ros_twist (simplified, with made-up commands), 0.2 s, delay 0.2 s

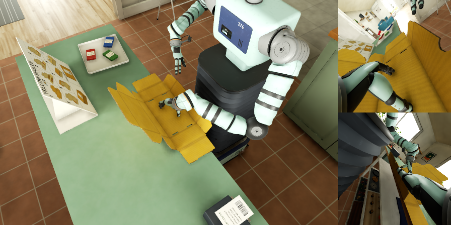R 228 -200 854, 15 23 -96, 51 81 28, 23, tips 47 87 62, 22 118 85, 4 129 86. L 406 10 833, 1 -2 -100, -40 92 -2, 81, tips 13 7 103, 18 -89 104, 4 -90 105. Base. Camera 746 567 1775, -29 -48 -83, -85 52 -1

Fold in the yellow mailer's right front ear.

right_twist: {linear: {x: 0.000, y: 0.000, z: 0.000}, angular: {x: 0.00, y: 0.00, z: 0.00}}
right_gripper: {position: 0.023}
right_thumb: {thumb_x: 0.000, thumb_y: 0.000, thumb_z: 0.000}
right_index: {index_x: 0.000, index_y: 0.000, index_z: 0.000}
right_middle: {middle_x: 0.000, middle_y: 0.000, middle_z: 0.000}
left_twist: {linear: {x: 0.000, y: 0.000, z: 0.000}, angular: {x: 0.00, y: 0.00, z: 0.00}}
left_gripper: {position: 0.070}
left_thumb: {thumb_x: 0.000, thumb_y: 0.000, thumb_z: 0.000}
left_index: {index_x: 0.000, index_y: 0.000, index_z: 0.000}
left_middle: {middle_x: -0.005, middle_y: 0.001, middle_z: -0.001}
cmd_vel: {linear: {x: 0.000, y: 0.000}, angular: {z: 0.00}}
